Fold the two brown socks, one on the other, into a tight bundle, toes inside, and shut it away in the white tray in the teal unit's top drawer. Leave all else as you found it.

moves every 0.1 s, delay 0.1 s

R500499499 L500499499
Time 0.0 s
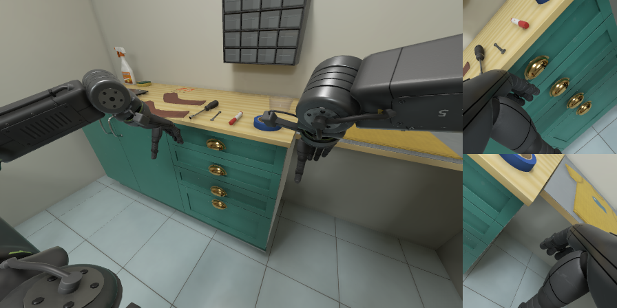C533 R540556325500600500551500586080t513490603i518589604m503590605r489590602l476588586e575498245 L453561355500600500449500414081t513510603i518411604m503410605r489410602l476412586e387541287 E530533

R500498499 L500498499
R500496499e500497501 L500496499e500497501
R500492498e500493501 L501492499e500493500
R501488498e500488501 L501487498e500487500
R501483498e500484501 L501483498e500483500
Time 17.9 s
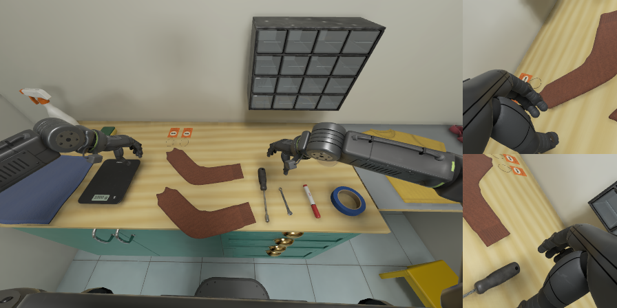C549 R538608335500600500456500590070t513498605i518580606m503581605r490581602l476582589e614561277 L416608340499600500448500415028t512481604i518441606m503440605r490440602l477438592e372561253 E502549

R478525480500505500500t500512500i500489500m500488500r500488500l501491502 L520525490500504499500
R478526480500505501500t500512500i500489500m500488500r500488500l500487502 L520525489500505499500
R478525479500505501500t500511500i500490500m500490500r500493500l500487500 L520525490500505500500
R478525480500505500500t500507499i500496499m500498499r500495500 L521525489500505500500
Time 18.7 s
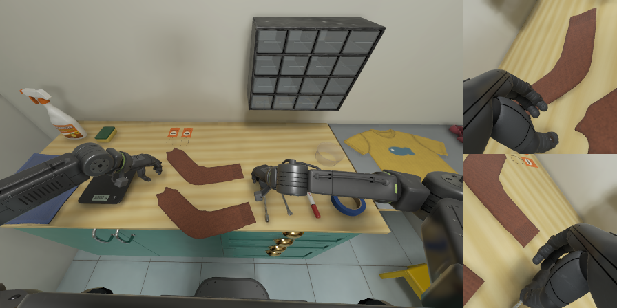C549 R522625322500600500467500594032t513517604i518561605m503561605r490561602l477565592e605575284 L430625334500600500439500421028t512481604i518441606m503440605r490440602l477438592e374568255 E502549

R478526480500505500500t500506499i500497500m500498500l500499500e478523508 L520526490500504500500
R481528483500504501500t499496501i500503500m500501500e480522505 L517528491501504500500
R485531487500503501500i500502500m500501500 L514531492
R492533491m500501500 L509533495500502500500
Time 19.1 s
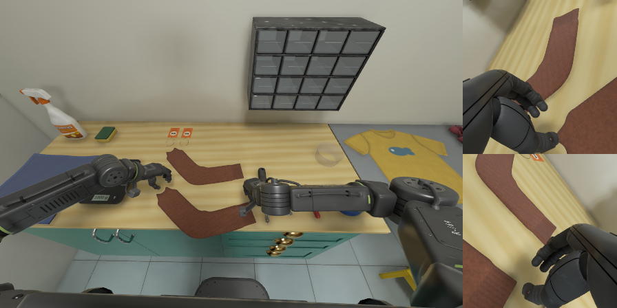C549 R515634316500600500473500596023t513522604i518558605m503559605r490560602l477562592e597583287 L436634331500600500435500424028t512481604i518441606m503440605r490440602l477438592e376574256 E502549

R497534494500501500500 L505533497500501500500
R500529497 L502528498
R500523498 L501522499
R501515499 L501515499
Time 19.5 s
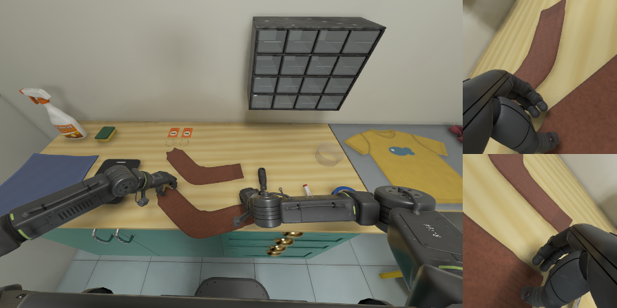C549 R512645314500600500474500597028t512519605i518560605m503560605r490560602l477562592e594589285 L438645330500600500434500425028t512481604i518441606m503440605r490440602l477438592e378580257 E502549

R501509499 L501509499
R501506499 L500505499
Rt501500500
hold
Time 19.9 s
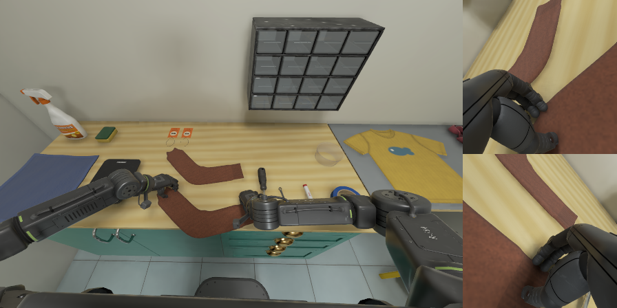C549 R512649314500600500474500597028t512520604i518560605m503560605r490560602l477562592e593591285 L438649330500600501434500425027t512481604i517441605m503440605r490440602l477438592e379582258 E502549

Lt501501500
R501505500r500499500l500498500
Rt501506499i500497500m500499500r500495500l500495500 Lt501498500i500503500m500502500r500503500l500503500
R501503500t502518496i500491498m500496499 L500503499t501496500i500505500m500504500r500505500l500505500
R501502500t503529490i499485496m500493498 L500501499m500504500r500505500l500505500
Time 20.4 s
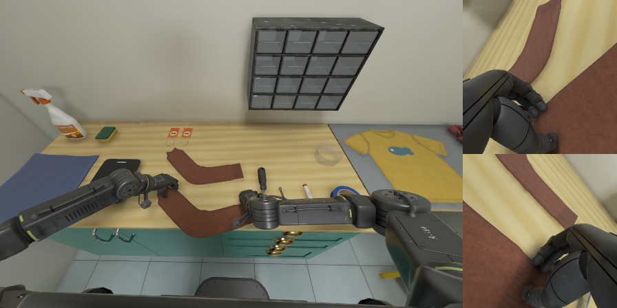C549 R512649315500600500474500597025t512521604i518559605m503559605r490557602l477559592e593591285 L438648331500600501434500425027t512481604i517441605m504441605r490441602l477440592e379582258 E502549

Rt504529487i499484494m500491497r500498500l500498500 Lt501496500i500506500m500505500r500505500l500505500
Rt503519490i500487496m500492498r500497500l500496500 Lt500496500i500506500m500504500r500505500l500505500
Rt502515492m500494499r500496500l500496500 Lt500496500i500506500m500505500r500505500l500505500
Rt502516492i500487496m500495500r500496500l500496500 Lt500496500i500506500m500505500r500505500l501505500
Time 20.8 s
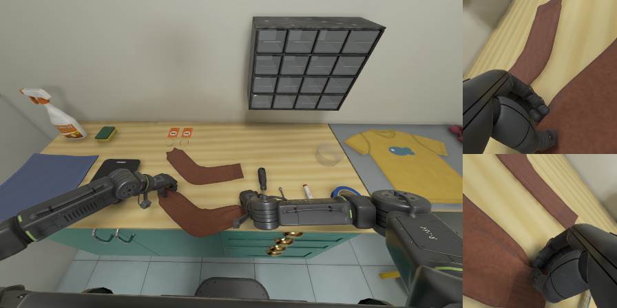C549 R512649314500600500474500597000t514540599i518551603m503551602r490553602l477555592e593591284 L438648330500600500434500425017t512478604i517448606m504447605r490448602l476446592e379582257 E502549

Ri499486495m500495499r500496500l500497500 Lt500496500i500506500m500505500r500505500l501505500
Rt503517491i499485494m500494498r500497500l500497500 Lt500495500i500506500m500505500r500505500l500505500
Ri499484494m501494498r500497500l500497500 Lt500495500i500507499m500505500r500505500l500505500
Rt503517490i498483494m501494498l500497500 Lt500495500i500507499m500505500r500506500l500505500
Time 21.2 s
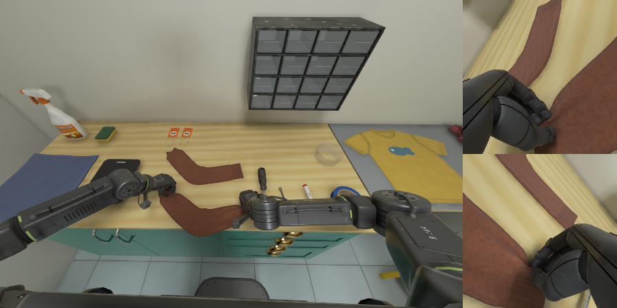C549 R512649314500600500474500597000t514541599i519551604m503549603r490549602l477551592e593591284 L438648330500600500434500425007t512473604i518454606m504453605r490454602l477452592e379582257 E502549

Rt503517490m501493498r500498500 Lt500495500i500506498m500505500r500506500l500505500
R500500499t503518490r500498500l500498500 L500501499t500494500i500505499m500505500r500505500l500505500
R501497499i500482493 L500497499m500505500l500504500
R501491498t505519489m500492497r500498500e500494504 L501492499t502485495i499507498m500504498
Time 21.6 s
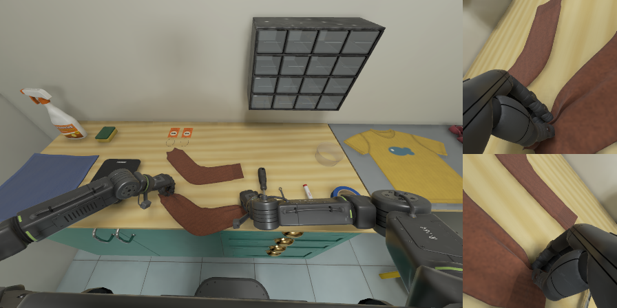C549 R512649314500600500474500597000t512541600i515550605m504549604r490546602l476548592e593591285 L438648330500600500434500425000t512471605i518458605m503458606r489461603l476458592e379582257 E502549

R500481497t505520489i502481492l501499500 L501482498t504471487i498515493m501508495
R499471496l501498500 L501471496t506462479i497521489m501511493
R499461496t505520488i503480492m501491496r500499500e501480512 L501461495
R498455496t505520488r500499500l500499500e498459525 L501455495
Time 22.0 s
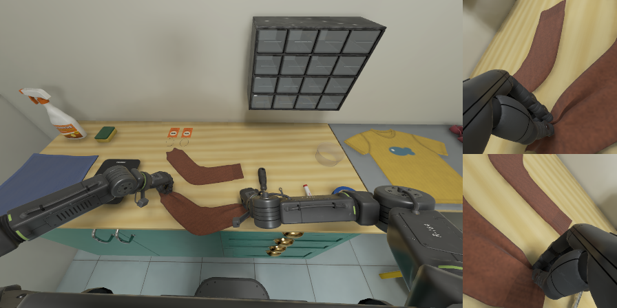C549 R512642313500600500474500597000t512541600i514551605m503549605r490544602l477546592e594589285 L438642329500600500434500425000t512469605i518458605m504459606r489461603l476460592e378579256 E502549

R498449497e494437534 L501449495
R497447498t504520488m500491496r500499500l500499500e490425535 L500446498
R492450503501501500500e484430530 L495450506501501499500
R486457510502503500500m500490496r500499500e478441525 L489458516502503498500
